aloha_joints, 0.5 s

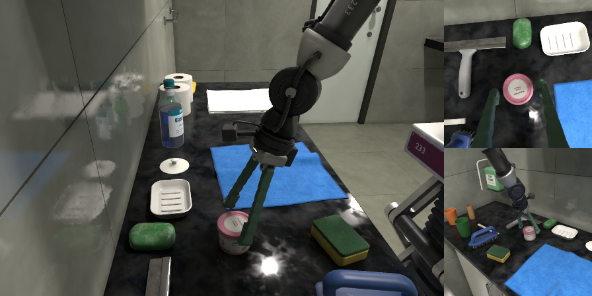R joints -17 44 -10 108 -138 -10 -38, 617 99 60, 33 6 -94, 16 -99 -1, 88. Torso joints 314. Camera 692 536 461, -9 -87 -49, -100 9 2
[-0.301, 0.773, -0.181, 1.885, -2.409, -0.180, -0.668, 0.91, 0.314]

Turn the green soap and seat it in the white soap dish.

[-0.330, 0.742, -0.229, 1.876, -2.429, -0.239, -0.661, 0.91, 0.314]
